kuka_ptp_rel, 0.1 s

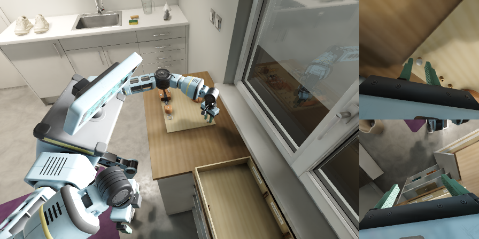R joints 30 119 30 121 -53 94 -139, 362 -353 295, 0 0 -100, 0 100 0, 110. L joints 125 28 -103 53 99 -82 68, 678 287 44, 0 0 -100, -70 71 1, 31. Torso joints 306. Base. Camera 544 -526 945, -5 67 -74, 100 4 -2

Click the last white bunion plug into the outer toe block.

L: PTP_REL {A1 -0.15, A2 0.03, A3 0.01, A4 0.08, A5 -0.08, A6 0.14, A7 0.07}
